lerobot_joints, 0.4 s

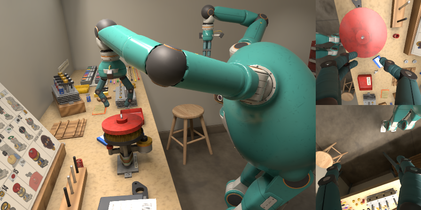R joints 103 135 -54 132 128 -101 -60, 247 -401 1081, 0 0 -100, 0 100 0, 126, tips 0 -75 146, 12 74 147, -12 74 147. L joints 125 82 -80 97 -69 100 61, 491 284 1071, 0 -1 -100, 96 29 0, 51, tips 0 35 145, 12 -33 146, -12 -33 146. Torso joints 417. Base. Camera 125 1020 1374, 27 -89 -37, -96 -26 -6
{"right_j1.pos": 102.9, "right_j2.pos": 134.6, "right_j3.pos": -53.5, "right_j4.pos": 131.8, "right_j5.pos": 127.7, "right_j6.pos": -101.1, "right_j7.pos": -60.4, "right_grip.pos": 100, "right_thumb_x.pos": 0.0, "right_thumb_y.pos": -74.9, "right_thumb_z.pos": 145.6, "right_index_x.pos": 11.5, "right_index_y.pos": 73.6, "right_index_z.pos": 146.7, "right_middle_x.pos": -11.5, "right_middle_y.pos": 73.6, "right_middle_z.pos": 146.7, "left_j1.pos": 124.7, "left_j2.pos": 81.6, "left_j3.pos": -80.1, "left_j4.pos": 96.9, "left_j5.pos": -68.6, "left_j6.pos": 99.9, "left_j7.pos": 61.3, "left_grip.pos": 40, "left_thumb_x.pos": 0.0, "left_thumb_y.pos": 34.8, "left_thumb_z.pos": 145.2, "left_index_x.pos": 11.5, "left_index_y.pos": -33.1, "left_index_z.pos": 146.4, "left_middle_x.pos": -11.5, "left_middle_y.pos": -32.8, "left_middle_z.pos": 146.4, "t1.pos": 417.2, "forward.pos": 0.0, "left.pos": 0.0, "turn_left.pos": 0.0}

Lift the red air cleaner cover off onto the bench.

{"right_j1.pos": 102.9, "right_j2.pos": 134.6, "right_j3.pos": -53.5, "right_j4.pos": 131.8, "right_j5.pos": 127.6, "right_j6.pos": -101.1, "right_j7.pos": -60.4, "right_grip.pos": 100, "right_thumb_x.pos": 0.0, "right_thumb_y.pos": -74.9, "right_thumb_z.pos": 145.6, "right_index_x.pos": 11.5, "right_index_y.pos": 73.6, "right_index_z.pos": 146.8, "right_middle_x.pos": -11.5, "right_middle_y.pos": 73.6, "right_middle_z.pos": 146.8, "left_j1.pos": 124.2, "left_j2.pos": 89.3, "left_j3.pos": -79.5, "left_j4.pos": 101.5, "left_j5.pos": -68.0, "left_j6.pos": 101.3, "left_j7.pos": 65.1, "left_grip.pos": 40, "left_thumb_x.pos": 0.0, "left_thumb_y.pos": 35.1, "left_thumb_z.pos": 145.1, "left_index_x.pos": 11.5, "left_index_y.pos": -34.0, "left_index_z.pos": 146.3, "left_middle_x.pos": -11.5, "left_middle_y.pos": -33.8, "left_middle_z.pos": 146.1, "t1.pos": 417.2, "forward.pos": 0.1, "left.pos": 0.0, "turn_left.pos": 0.0}
